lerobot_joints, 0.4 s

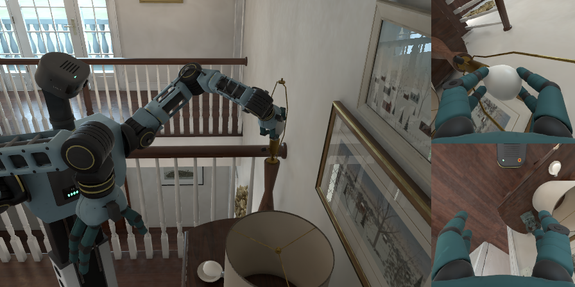R joints 143 18 -123 67 -41 100 128, 493 -128 1475, 0 0 -100, 0 100 0, 112, tips 19 -66 131, 19 66 131, -19 66 131, -19 -66 131. L joints -10 125 12 93 77 -103 -75, 403 597 1433, -14 74 -66, -12 64 76, 43, tips 19 28 131, 19 -31 131, -19 -38 131, -19 31 132. Torso joints 930. Camera 951 -326 1973, -58 64 -51, 74 68 1
{"right_j1.pos": 142.7, "right_j2.pos": 17.9, "right_j3.pos": -123.4, "right_j4.pos": 66.9, "right_j5.pos": -40.7, "right_j6.pos": 100.1, "right_j7.pos": 128.4, "right_grip.pos": 100, "right_thumb_x.pos": 18.6, "right_thumb_y.pos": -65.8, "right_thumb_z.pos": 131.2, "right_index_x.pos": 18.6, "right_index_y.pos": 65.7, "right_index_z.pos": 131.2, "right_middle_x.pos": -18.6, "right_middle_y.pos": 65.7, "right_middle_z.pos": 131.2, "right_ring_x.pos": -18.6, "right_ring_y.pos": -65.7, "right_ring_z.pos": 131.2, "left_j1.pos": -9.8, "left_j2.pos": 124.9, "left_j3.pos": 11.6, "left_j4.pos": 92.9, "left_j5.pos": 77.3, "left_j6.pos": -103.4, "left_j7.pos": -75.1, "left_grip.pos": 38, "left_thumb_x.pos": 19.1, "left_thumb_y.pos": 28.2, "left_thumb_z.pos": 131.2, "left_index_x.pos": 18.6, "left_index_y.pos": -30.9, "left_index_z.pos": 131.4, "left_middle_x.pos": -18.6, "left_middle_y.pos": -37.8, "left_middle_z.pos": 130.9, "left_ring_x.pos": -18.6, "left_ring_y.pos": 31.1, "left_ring_z.pos": 131.8, "t1.pos": 929.9}

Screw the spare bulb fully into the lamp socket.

{"right_j1.pos": 142.4, "right_j2.pos": 17.7, "right_j3.pos": -123.4, "right_j4.pos": 66.6, "right_j5.pos": -40.7, "right_j6.pos": 100.1, "right_j7.pos": 128.3, "right_grip.pos": 100, "right_thumb_x.pos": 18.6, "right_thumb_y.pos": -65.8, "right_thumb_z.pos": 131.2, "right_index_x.pos": 18.6, "right_index_y.pos": 65.7, "right_index_z.pos": 131.2, "right_middle_x.pos": -18.6, "right_middle_y.pos": 65.7, "right_middle_z.pos": 131.2, "right_ring_x.pos": -18.6, "right_ring_y.pos": -65.7, "right_ring_z.pos": 131.2, "left_j1.pos": 38.2, "left_j2.pos": 121.2, "left_j3.pos": -24.9, "left_j4.pos": 114.3, "left_j5.pos": 73.3, "left_j6.pos": -76.9, "left_j7.pos": -108.6, "left_grip.pos": 23, "left_thumb_x.pos": 18.9, "left_thumb_y.pos": 20.7, "left_thumb_z.pos": 128.9, "left_index_x.pos": 18.6, "left_index_y.pos": -15.9, "left_index_z.pos": 127.4, "left_middle_x.pos": -18.6, "left_middle_y.pos": -19.4, "left_middle_z.pos": 127.8, "left_ring_x.pos": -18.6, "left_ring_y.pos": 14.8, "left_ring_z.pos": 127.4, "t1.pos": 929.8}
